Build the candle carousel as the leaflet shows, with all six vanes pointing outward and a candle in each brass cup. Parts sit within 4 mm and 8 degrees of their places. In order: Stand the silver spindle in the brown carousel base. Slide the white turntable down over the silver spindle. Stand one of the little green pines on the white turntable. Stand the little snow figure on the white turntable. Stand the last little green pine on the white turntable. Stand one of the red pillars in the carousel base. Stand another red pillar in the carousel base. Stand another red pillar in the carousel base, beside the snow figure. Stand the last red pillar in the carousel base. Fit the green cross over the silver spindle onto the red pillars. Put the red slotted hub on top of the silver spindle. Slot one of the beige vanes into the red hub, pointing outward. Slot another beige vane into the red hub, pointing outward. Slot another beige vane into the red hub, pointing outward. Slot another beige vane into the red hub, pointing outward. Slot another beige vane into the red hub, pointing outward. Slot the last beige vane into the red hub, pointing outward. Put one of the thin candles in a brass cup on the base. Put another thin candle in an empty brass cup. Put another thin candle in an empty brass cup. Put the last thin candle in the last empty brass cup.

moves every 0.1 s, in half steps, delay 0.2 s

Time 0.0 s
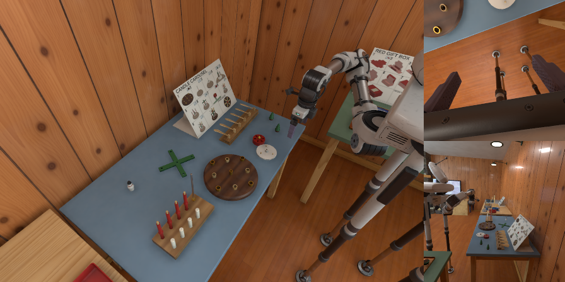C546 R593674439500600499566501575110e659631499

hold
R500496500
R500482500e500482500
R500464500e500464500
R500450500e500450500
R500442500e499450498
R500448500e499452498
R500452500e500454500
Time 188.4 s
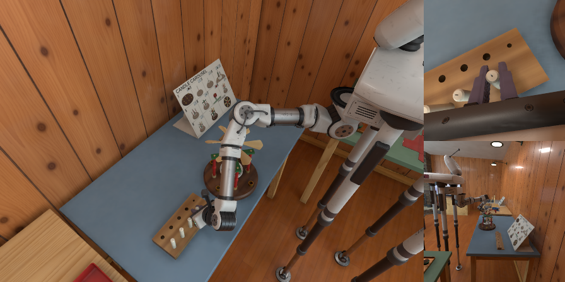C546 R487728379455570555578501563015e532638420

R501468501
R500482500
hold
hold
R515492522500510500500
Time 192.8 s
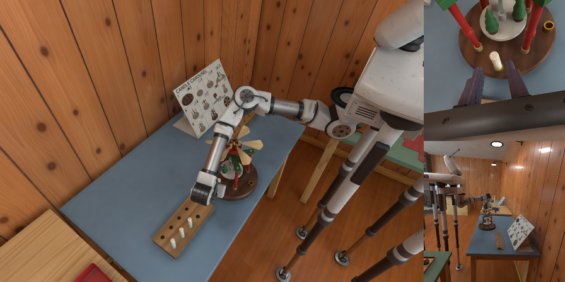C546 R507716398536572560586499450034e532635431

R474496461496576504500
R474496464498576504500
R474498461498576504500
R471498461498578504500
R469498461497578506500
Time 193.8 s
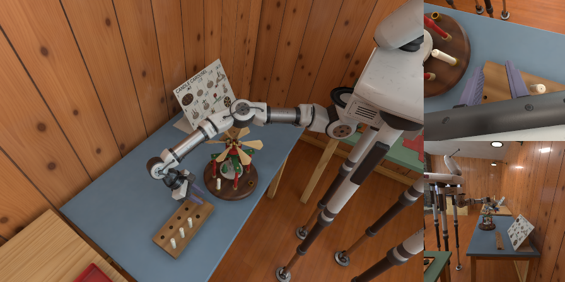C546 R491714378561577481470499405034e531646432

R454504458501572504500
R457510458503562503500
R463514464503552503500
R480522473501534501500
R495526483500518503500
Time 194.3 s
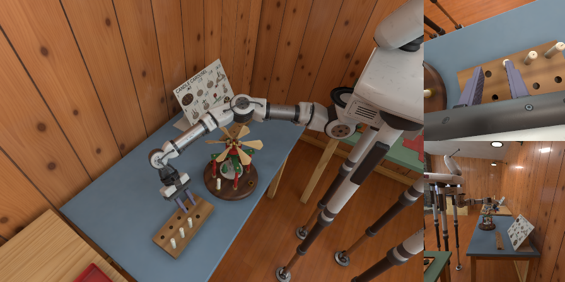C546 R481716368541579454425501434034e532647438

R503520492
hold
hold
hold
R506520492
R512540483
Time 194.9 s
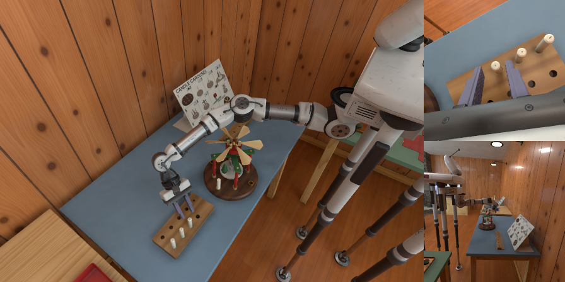C546 R481719367538579452422500437034e532648439

R516554479
R515552483
R512546486
R510538488
R506522492
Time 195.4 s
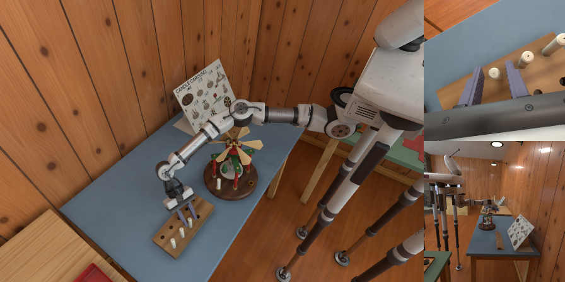C546 R484730363539579452422500437034e532653437

hold
hold
R499500501500500500466
R499500501
hold
hold
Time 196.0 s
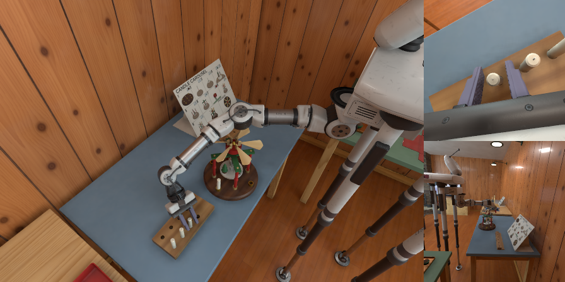C546 R484733362539579452422500437034e532655437

hold
hold
R500498500
R500486500
R500472500
R500460500
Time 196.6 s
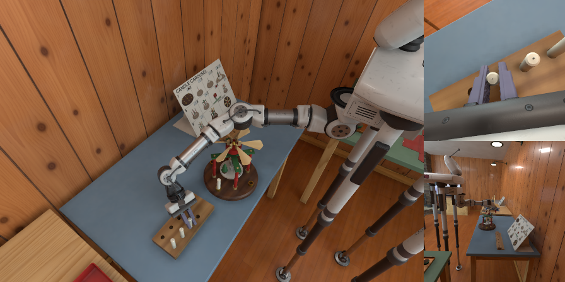C546 R484733362539579452422500437015e532655437

R500456500
R500458500
R500468500
R500482500
hold
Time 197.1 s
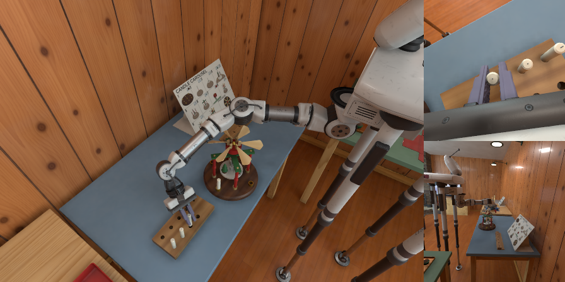C546 R484723362538579452422500437015e532649439

hold
hold
R492494524
R483490549
R469486581
R466490598
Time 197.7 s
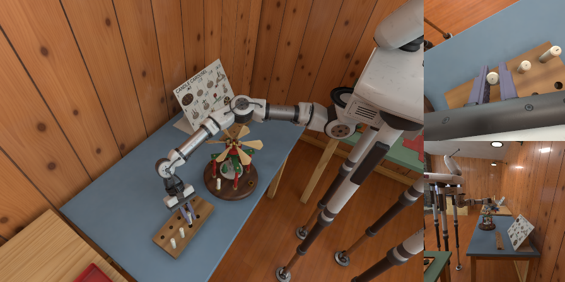C546 R483721366538579452422500437015e533648441

R467492619
R475494628
R486494634
R501496632e524490563
R518498632e532482574
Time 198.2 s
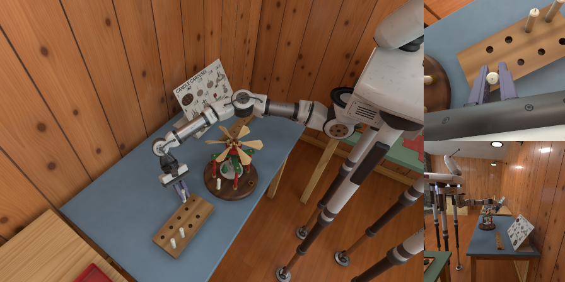C546 R476719395538579452422499437015e536648453

R533498628
R552500622
R566500614499500499500
R579504601
R584504589
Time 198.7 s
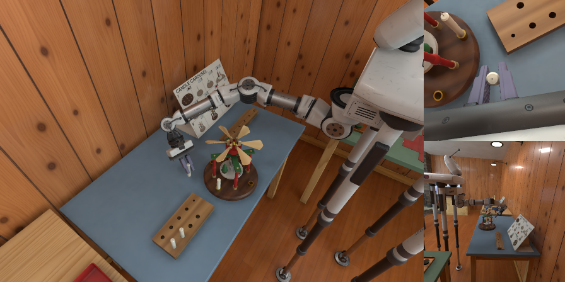C546 R486718426538579452422499437015e547643474

R583506567
R574508549
R559510527
R541512514
R522508506
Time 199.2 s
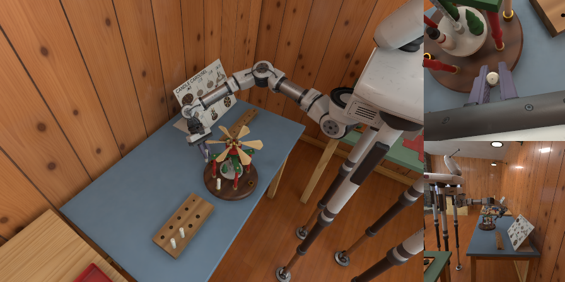C546 R503720441538579452422499437015e562638491

hold
hold
hold
hold
hold
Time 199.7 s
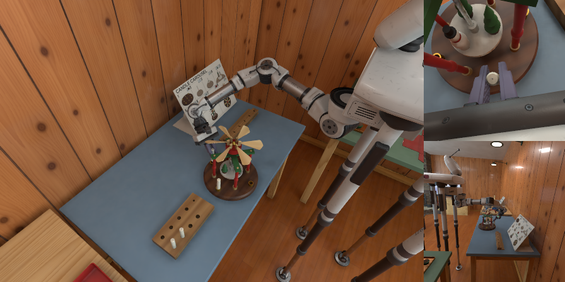C546 R507721442538579452422499437015e564638493

R499508499
R500518497
R500522497
R500518500
R500518500
R500520500
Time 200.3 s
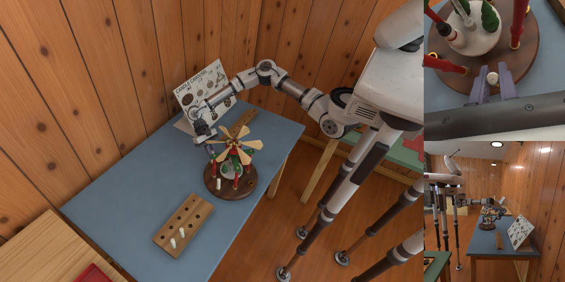C546 R507725442538579452422499437015e563640492

R500516500
hold
hold
hold
R500500500500500500515
R500500500500500500514
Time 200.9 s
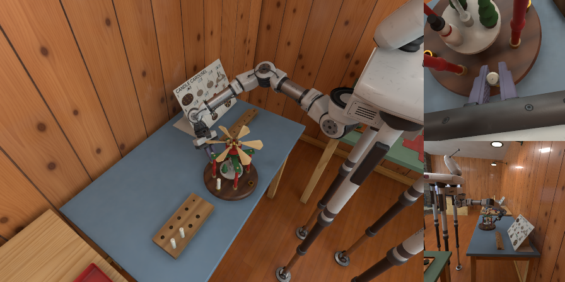C546 R507728442538579452422499437015e563642492

hold
hold
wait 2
R496488504
R488468514
R478446521500500500506
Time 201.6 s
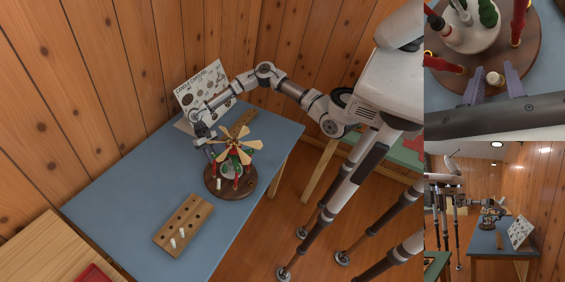C546 R507726443538579452422499437029e563642492

R468436519
R452438493e470478471
R432452451e448488448
R423468410
R425484386500502500500
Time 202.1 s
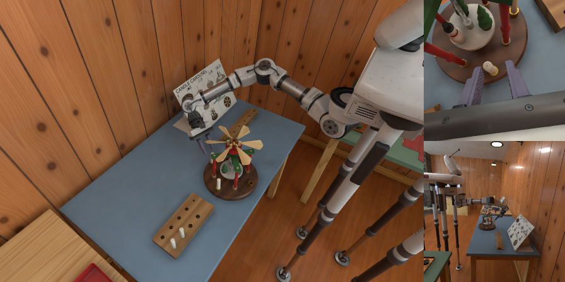C546 R495712440538579452422499437035e558637487

R434492375499512499500
R441498368497526497500
R450504363494538497500
R457506359492548497500
R466506356490554498500
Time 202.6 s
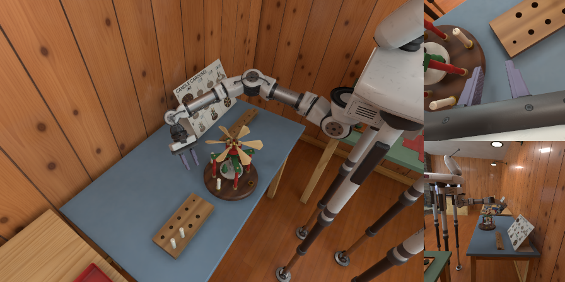C546 R480711408531577443412500453035e544641470

R474508356489558497500e491494484
R481510358490556498500
R487514364490552498500
R495516375492544500500
R503518395493534501500
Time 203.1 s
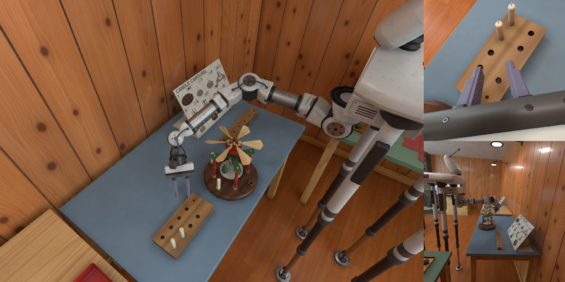C546 R474714372504571430400501496035e541640464

R505520421496524501500
R503526451
R501524475499506501500
hold
hold
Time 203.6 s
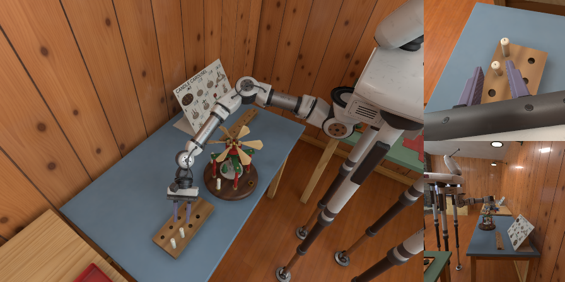C546 R475719358494569428401501510035e538640456

hold
hold
R500502500
hold
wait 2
R497518489
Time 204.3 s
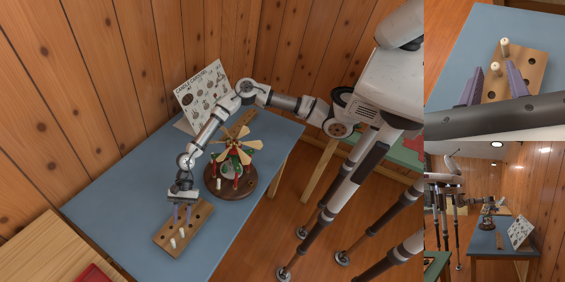C546 R475719357493569428401501511035e538640457

R498538477
R499550470
R499548473
R498542477
R498536480
R497520489
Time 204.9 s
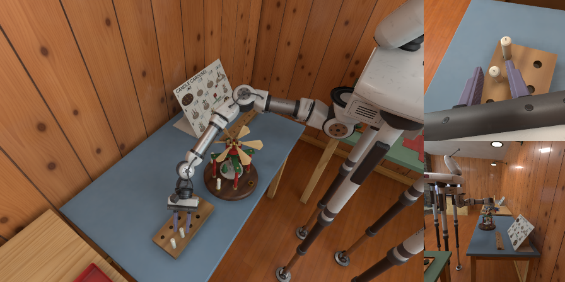C546 R474729352493569428401501510035e535648451

R499508496
hold
R500500500500500500466
hold
hold
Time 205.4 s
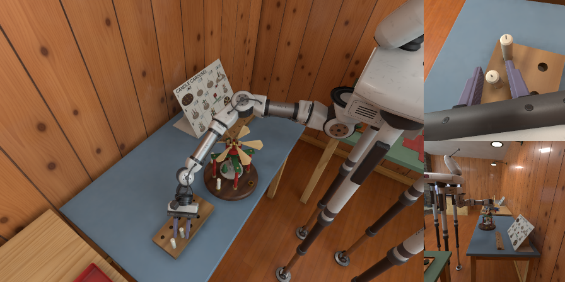C546 R474732350493569428401501511035e535650449

hold
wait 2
R500498500
R500486500
R500472500
R500458500
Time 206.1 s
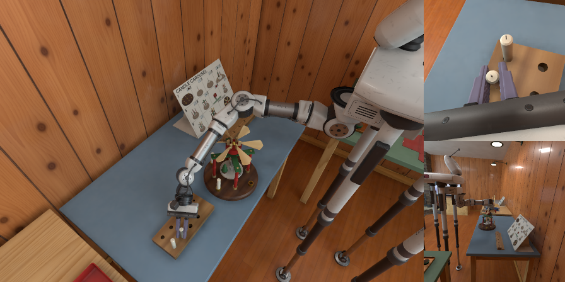C546 R474732350493569428401501511015e535649449

R501454501
R500460500
R500470500
R500482500
hold
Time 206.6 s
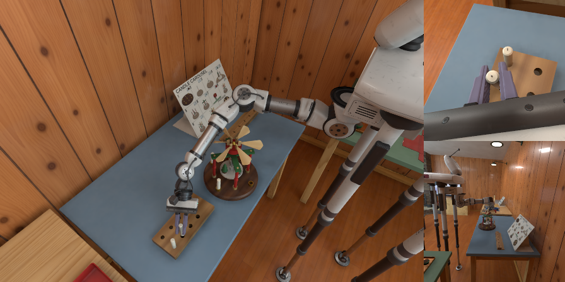C546 R474723350493569428401501511015e535642450

hold
hold
R494480511
R487460527
R473448556
R465452580
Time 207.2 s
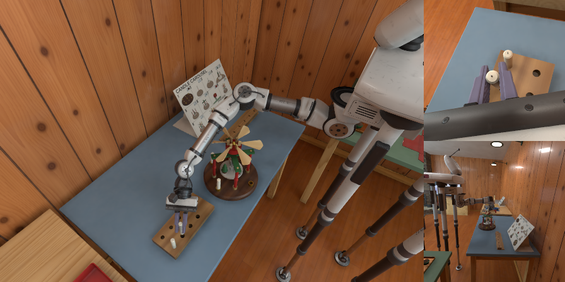C546 R473719351493569428401501511015e536639452

R456460605
R456468616
R461478625
R467484625
R474490627
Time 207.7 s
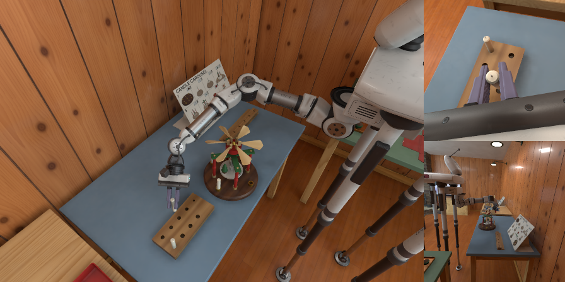C546 R464708375493569428401500510015e541638464

R481492628
R489496631
R496498633
R508502630
R519504628
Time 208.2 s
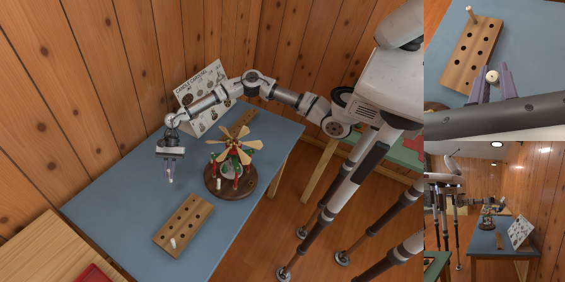C546 R459706407493569428401500510015e548641475

R535508624
R546508622
R563512613
R576512604
R592516589
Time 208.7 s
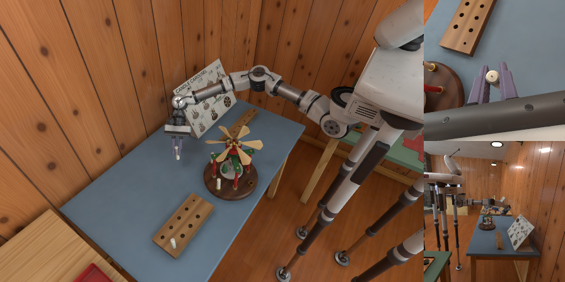C546 R467708438492569428401500511015e560643489

R603516576
R614518563
R620518549e603476551
R626518532
R630518518
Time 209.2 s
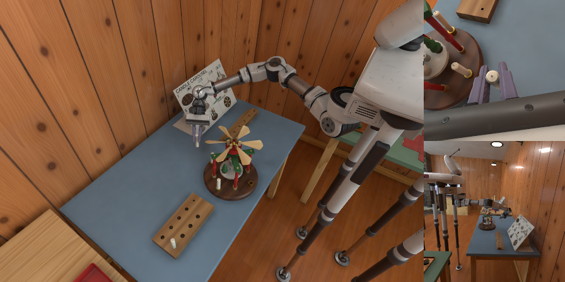C546 R494712459492569428401499511015e583639505

R630518504
R629520491
R622518475
R613518465
R590518456
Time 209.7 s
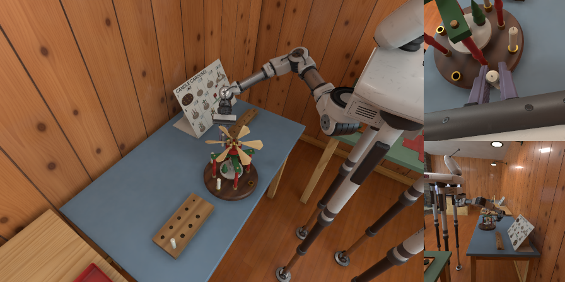C546 R526717459492569428401499511015e610633511

R566516454
R539512454
R519508462
R506504478
hold
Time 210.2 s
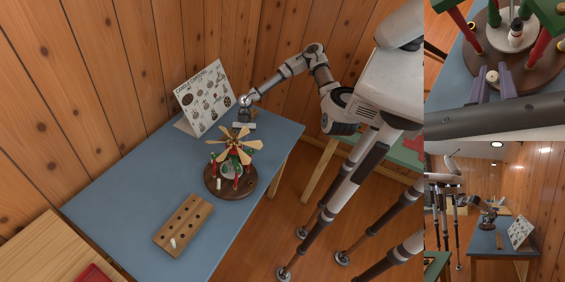C546 R541720450492569428401500511015e618630512

R500500500
hold
hold
R499510499
R500518497
R500522497
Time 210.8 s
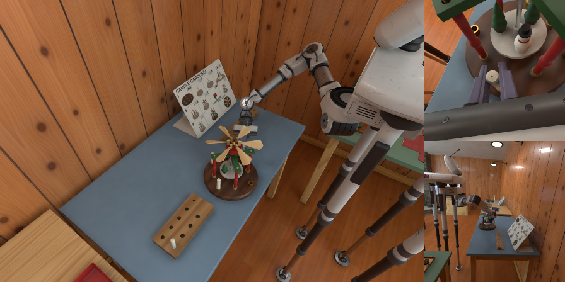C546 R542721448492569428401500510015e618630512

R500520500
R500520500
R500520500
R500514500
hold
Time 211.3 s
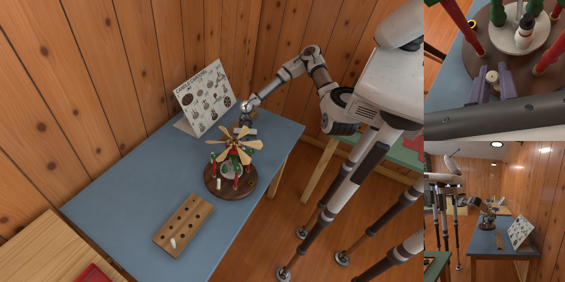C546 R542727447492569428401500510015e616634512

hold
R499500499500500500514
hold
hold
hold
R501498501
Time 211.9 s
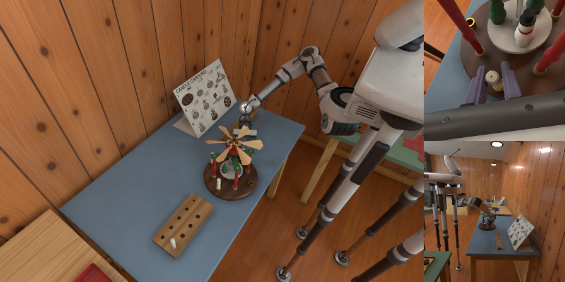C546 R541727447492569428401500510029e616634512

R502480514
R503460530499500501505
R502444542
R497436547500500500500
R473426550
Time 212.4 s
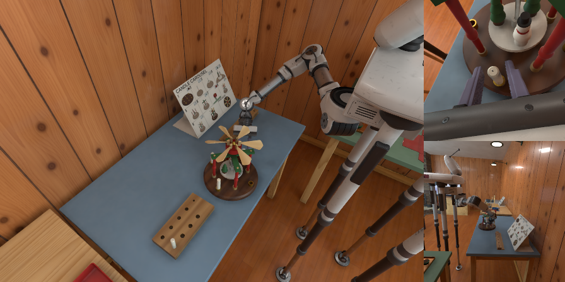C546 R542720452492569428401499510034e620631512

R446420551
R413426536
R389440517
R376458494
R373470474
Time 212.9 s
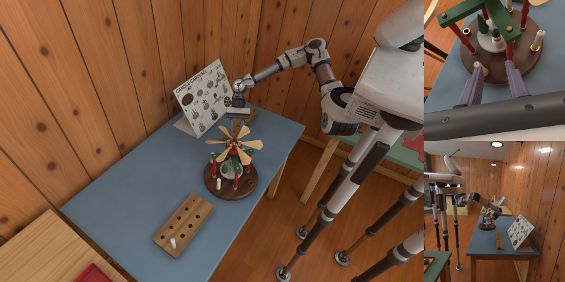C546 R524701462493569428401500510034e613624510

R375482456
R379488442
R386496426
R395502415
R404508404
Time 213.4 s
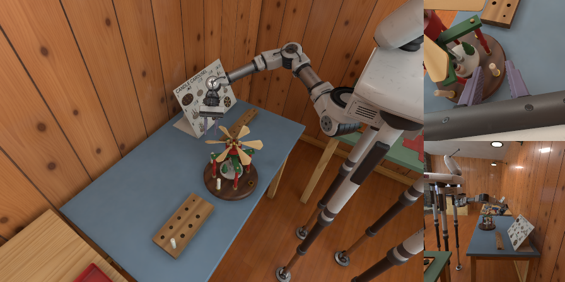C546 R496697451493569427400500510034e585628503

R411510397
R422514389
R431516384
R442518378
R452520374
